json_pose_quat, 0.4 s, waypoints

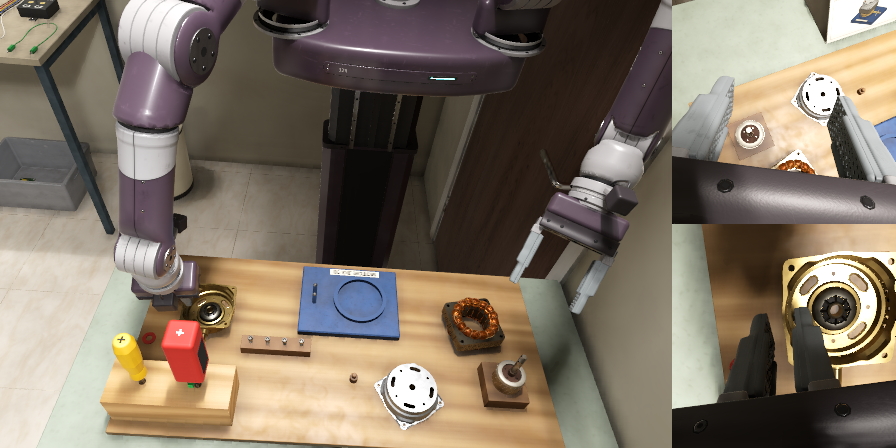R 400 -358 76, -31 -3 -95, -11 99 0, 18. L 493 192 292, 60 -37 -71, -52 -85 0, 73. Base. Camera 867 -122 800, -68 4 -73, -2 100 7
{"right": {"position": [0.400, -0.358, 0.076], "rotation": [0.157, 0.054, -0.986, 0.007], "gripper": 0.018}, "left": {"position": [0.493, 0.192, 0.292], "rotation": [0.104, 0.890, -0.250, 0.368], "gripper": 0.073}, "base": [0.000, 0.000, 0.000]}

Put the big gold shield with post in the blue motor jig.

{"right": {"position": [0.402, -0.361, 0.074], "rotation": [0.154, 0.064, -0.986, 0.013]}, "left": {"position": [0.493, 0.193, 0.292], "rotation": [0.105, 0.890, -0.249, 0.368]}}
